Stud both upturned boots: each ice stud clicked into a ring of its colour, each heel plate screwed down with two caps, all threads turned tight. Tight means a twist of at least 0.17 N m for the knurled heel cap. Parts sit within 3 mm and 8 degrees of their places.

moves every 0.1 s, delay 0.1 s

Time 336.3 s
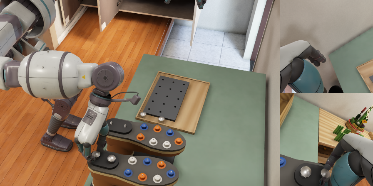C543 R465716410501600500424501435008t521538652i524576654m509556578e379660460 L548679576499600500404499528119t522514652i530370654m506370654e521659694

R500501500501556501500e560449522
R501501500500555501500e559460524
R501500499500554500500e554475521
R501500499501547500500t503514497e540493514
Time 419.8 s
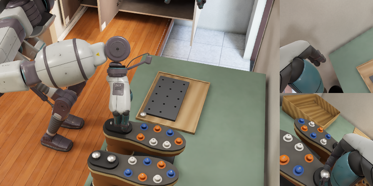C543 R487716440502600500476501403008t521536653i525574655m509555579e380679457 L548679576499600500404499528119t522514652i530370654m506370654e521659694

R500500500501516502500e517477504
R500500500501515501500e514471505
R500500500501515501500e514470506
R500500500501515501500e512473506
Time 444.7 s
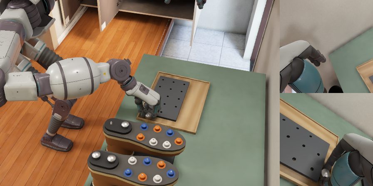C543 R509758490500600500594500465007t521539653i523578655m509554582e377689457 L548679576499600500404499528119t522514652i530370654m506370654e521659694

hold
R500496500t503514496m500502498
R500490499
R499479498500499500500
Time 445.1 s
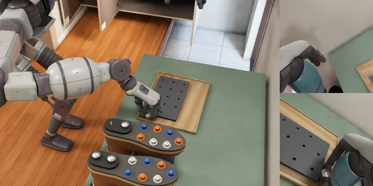C543 R509757489500600500594500465007t521539653i523578655m509555579e377688457 L548679576499600500404499528119t522514652i530370654m506370654e521659694

R497470496500497500500
R493461491500493500500
R489456485500489500500
R487453481500486500500
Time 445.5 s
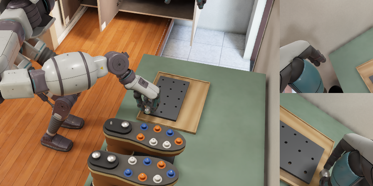C543 R507744487500600500596500471008t521539653i523578655m509556578e370687457 L548679576499600500404499528119t522514652i530370654m506370654e521659694

R487452481500485500500
R487452481500486500500
R486453480500486501500
R484457477500485501500
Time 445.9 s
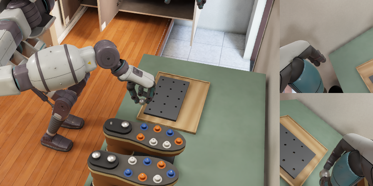C543 R501724479501600499600499492008t521539653i523578655m509556578e363686457 L548679576499600500404499528119t522514652i530370654m506370654e521659694

R482462473500484500500
R478469467500484500500
R474476462501485501500
R471486458501486501500
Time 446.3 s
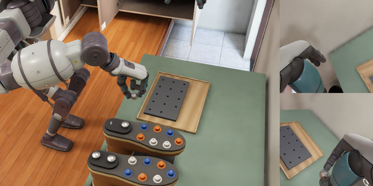C543 R492708467501600499599499515008t521539653i523578655m509556578e358686458 L548679576499600500404499528119t522514652i530370654m506370654e521659694

R471492457500486501500
R473496460499487501500
R476498465500489501500
R483499474500492501500
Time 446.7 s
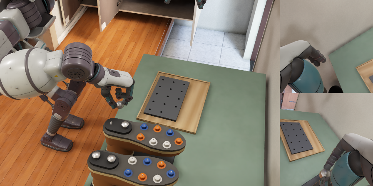C543 R480705450501600500594499534008t521539653i523578655m509556578e353687459 L548679576499600500404499528119t522514652i530370654m506370654e521659694

R490499484500495501500
R496500493
R499501498499499501500
R500500500
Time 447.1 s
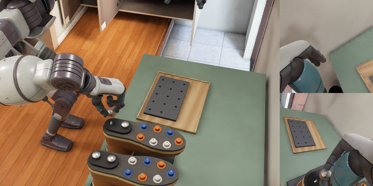C543 R476705444501600500591499541008t521539653i523578655m509556578e353687459 L548679576499600500404499528119t522514652i530370654m506370654e521659694

hold
R500501500
R500505500
R499510500
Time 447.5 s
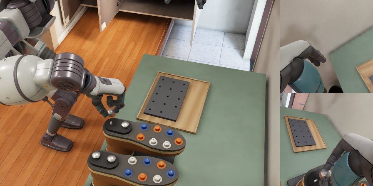C543 R476705444500600500591500541008t521539653i523578655m509556578e353687459 L548679576499600500404499528119t522514652i530370654m506370654e521659694

R499516500
R499520500
R499517500
R499511500
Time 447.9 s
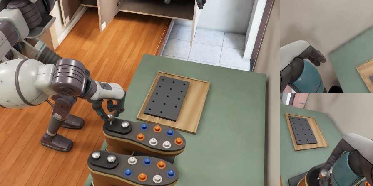C543 R476712444500600500591500541008t521539653i523578655m509556578e350688460 L548679576499600500404499528119t522514652i530370654m506370654e521659694

R500507501
R500505501
R500503500
hold
